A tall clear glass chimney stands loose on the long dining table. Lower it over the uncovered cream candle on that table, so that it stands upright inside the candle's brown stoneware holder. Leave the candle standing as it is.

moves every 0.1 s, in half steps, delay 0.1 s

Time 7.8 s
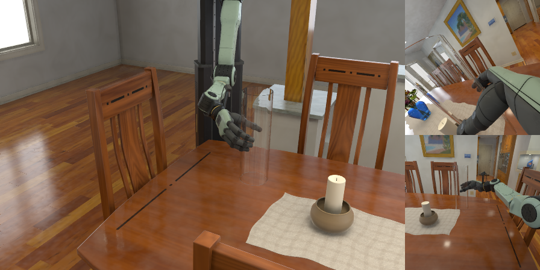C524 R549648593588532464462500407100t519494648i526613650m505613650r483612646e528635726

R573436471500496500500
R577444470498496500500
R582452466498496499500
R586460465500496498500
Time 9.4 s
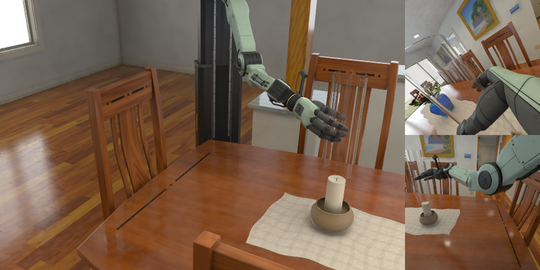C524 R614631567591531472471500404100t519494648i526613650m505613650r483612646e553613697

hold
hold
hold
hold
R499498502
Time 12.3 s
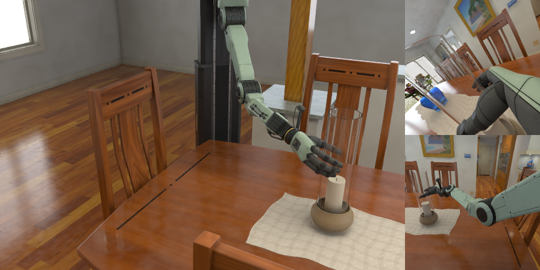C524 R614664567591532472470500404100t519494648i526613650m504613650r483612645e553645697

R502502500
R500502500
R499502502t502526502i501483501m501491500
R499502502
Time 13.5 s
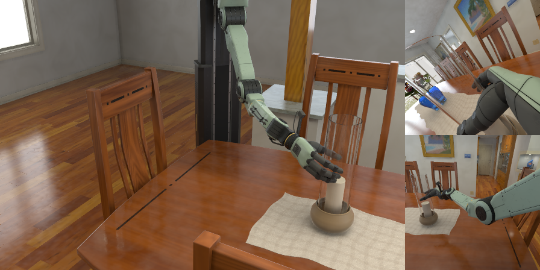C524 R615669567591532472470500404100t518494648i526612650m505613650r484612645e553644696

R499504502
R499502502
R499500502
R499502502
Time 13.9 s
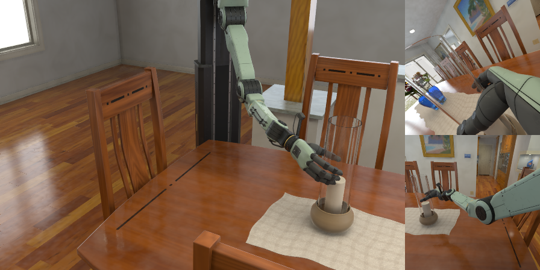C524 R615671567591531472470500404100t518494648i526612650m505613650r484612645e553644696

R500504500
R500506500
R499496502
hold
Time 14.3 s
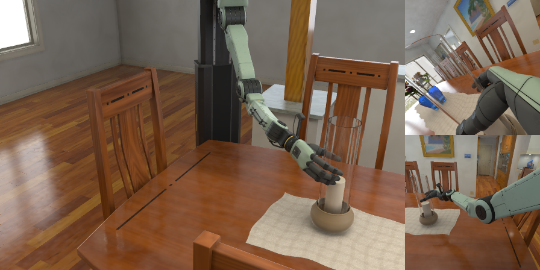C524 R615671567591532472470499404100t519494648i527612650m505612650r484611645e553644696

hold
R500496500
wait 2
Rt502523503i500486501m500495500r500496500
Rt502516502i500490501m500497500r500497500
Rt501512502i500493501m500498500r500498500
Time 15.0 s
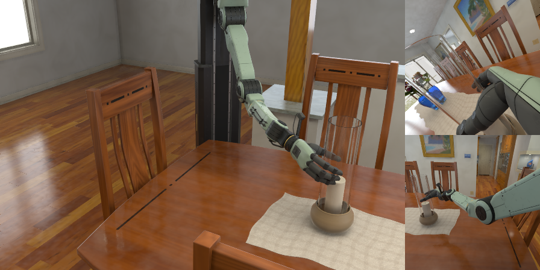C524 R615671567591531472470500404101t519493648i526613650m505613650r484612645e553644696

Rt501510502i501495501m500499500
Rt501508502i501496501m500499500r500498500
Rt501507501i501497500m500499500
Rt501506501i500498500r500499500
R500500500t501504501i500499500m500499500
Rt500501500m500499500r500499500
R500500502t500499500i500500501m500501500r501500500
Rr500501500
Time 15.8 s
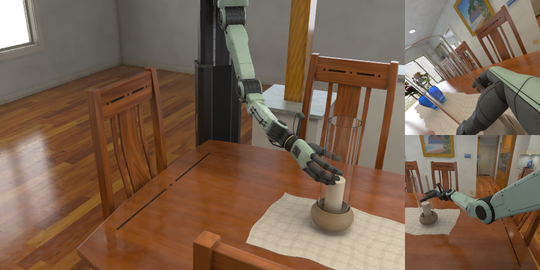C524 R615671567591531472470500404103t518492648i527614650m504614650r483613645e553644696

Ri500501500m500501500
Rt500499501i500501500m500502500r500502500
Rt500497500i500503500m500503500r500503500
Rt501495499i500508499m500509500r500508500
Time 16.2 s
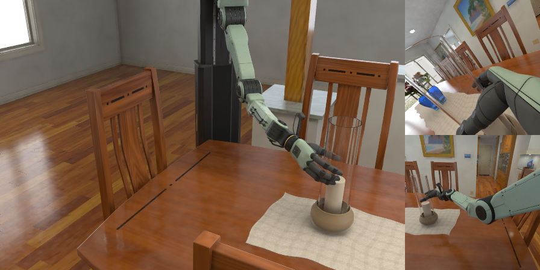C524 R615671567591531472470500404109t518489648i527617651m504616650r484615645e553644696

Rt501493497i500510498m501511499r500514499
Rt501491496i501510496m501512497r500514497
Rt500494497i501506497
Rt500499499
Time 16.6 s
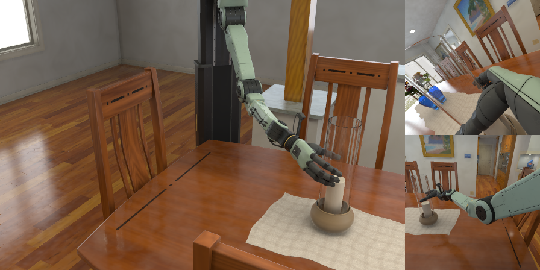C524 R615671567591531472470500404115t519480644i527628647m505630648r483631643e553644696

R498500500t500501500i500503499
R490496502t500497498i500505497m500504497r500504498
R479492507t499493496i500508495m500508495r500508495
R464488511t500490494i500510493m500510493r501508494
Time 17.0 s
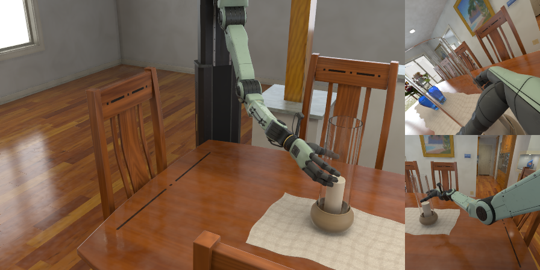C524 R613670568591532472470500405115t519478642i527634644m505635644r483635640e552645697

R448482515t502489494i500511492m500510492r500510492
R433476521t500492495m500507494r500508494
R424472526t500496497
R424472526m500502499
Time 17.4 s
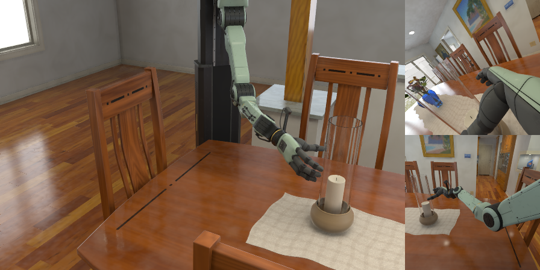C524 R598665572590532471470500405115t519467636i528645636m505645636r484646632e545652703

R427474523
R441480519
R456484513
R479492507
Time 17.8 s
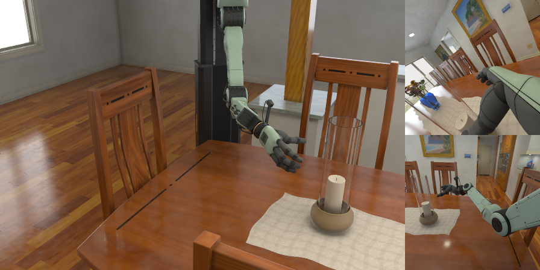C524 R585660576590532472470500405115t520467636i528645636m505646636r484646632e539656707

R494496501
hold
hold
hold
hold
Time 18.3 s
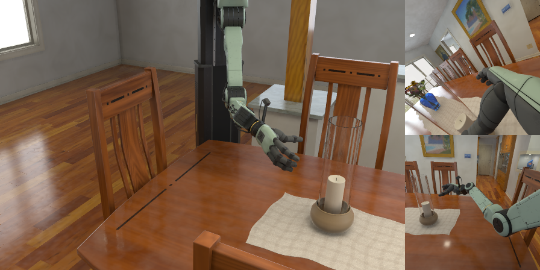C524 R584660576591531472470500404115t519467636i528645636m505646636r484646632e539656707

hold
R500502498
hold
hold
hold
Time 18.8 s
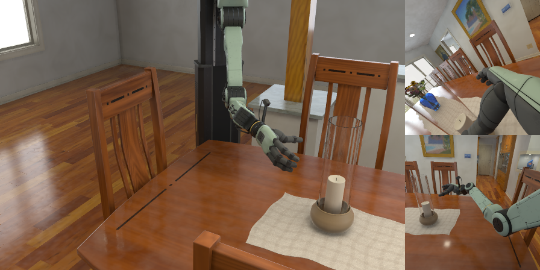C524 R584660576591531472470500404115t519467636i528645636m505646636r484646632e539656707

hold
hold
hold
hold
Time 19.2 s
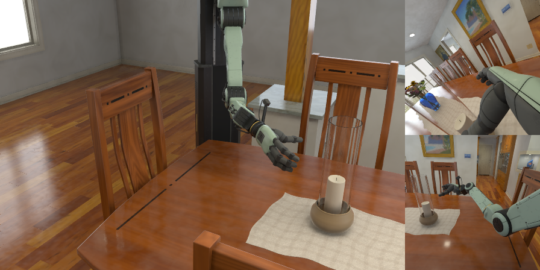C524 R584660576591531472470500404115t519467636i528645636m505646636r484646632e539656707

hold
hold
hold
hold
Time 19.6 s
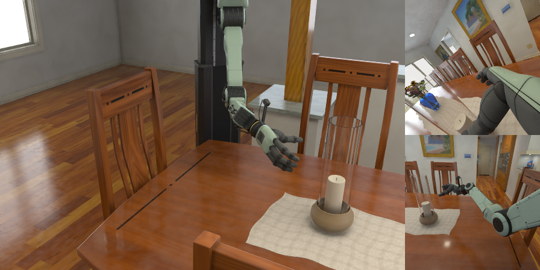C524 R584660576591531472470500404115t519467636i528645636m505646636r484646632e539656707

done
